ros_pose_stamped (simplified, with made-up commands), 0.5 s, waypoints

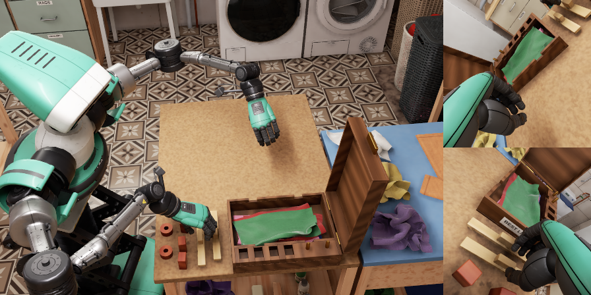R 462 -104 66, 5 0 -100, 97 25 5, 27, tips 15 26 124, 21 68 125, 4 68 125, -13 68 122, -27 71 110. L 608 213 141, 25 2 -97, -29 96 -6, 4, tips 15 -38 125, 21 -56 125, 4 -56 125, -12 -57 121, -27 -59 109. Base. Camera 716 -871 1171, -16 70 -70, 98 18 -4
right_pose: {position: {x: 0.4617, y: -0.1041, z: 0.0658}, orientation: {x: 0.611, y: 0.792, z: 0.016, w: 0.018}}
right_gripper: {position: 0.0272}
right_thumb: {thumb_x: 0.0146, thumb_y: 0.0258, thumb_z: 0.1241}
right_index: {index_x: 0.0209, index_y: 0.0679, index_z: 0.1252}
right_middle: {middle_x: 0.0040, middle_y: 0.0680, middle_z: 0.1249}
right_ring: {ring_x: -0.0126, ring_y: 0.0684, ring_z: 0.1220}
right_little: {little_x: -0.0271, little_y: 0.0709, little_z: 0.1096}
left_pose: {position: {x: 0.6081, y: 0.2131, z: 0.1415}, orientation: {x: -0.147, y: 0.981, z: -0.011, w: 0.126}}
left_gripper: {position: 0.0037}
left_thumb: {thumb_x: 0.0151, thumb_y: -0.0377, thumb_z: 0.1245}
left_index: {index_x: 0.0209, index_y: -0.0564, index_z: 0.1252}
left_middle: {middle_x: 0.0040, middle_y: -0.0565, middle_z: 0.1251}
left_ring: {ring_x: -0.0124, ring_y: -0.0568, ring_z: 0.1215}
left_little: {little_x: -0.0274, little_y: -0.0591, little_z: 0.1092}
base: {forward: 0.0000, left: 0.0000, turn_left: 0.000}

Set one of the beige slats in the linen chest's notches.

right_pose: {position: {x: 0.4617, y: -0.1041, z: 0.0438}, orientation: {x: 0.610, y: 0.792, z: 0.022, w: 0.019}}
right_gripper: {position: 0.0273}
right_thumb: {thumb_x: 0.0146, thumb_y: 0.0257, thumb_z: 0.1241}
right_middle: {middle_x: 0.0040, middle_y: 0.0679, middle_z: 0.1249}
right_ring: {ring_x: -0.0126, ring_y: 0.0683, ring_z: 0.1220}
right_little: {little_x: -0.0271, little_y: 0.0711, little_z: 0.1097}
left_pose: {position: {x: 0.6085, y: 0.2131, z: 0.1424}, orientation: {x: -0.147, y: 0.981, z: -0.011, w: 0.127}}
left_gripper: {position: 0.0039}
left_thumb: {thumb_x: 0.0152, thumb_y: -0.0374, thumb_z: 0.1246}
left_index: {index_x: 0.0212, index_y: -0.0567, index_z: 0.1250}
left_middle: {middle_x: 0.0040, middle_y: -0.0567, middle_z: 0.1252}
left_ring: {ring_x: -0.0125, ring_y: -0.0568, ring_z: 0.1215}
left_little: {little_x: -0.0273, little_y: -0.0595, little_z: 0.1091}
base: {forward: 0.0000, left: -0.0001, turn_left: 0.000}
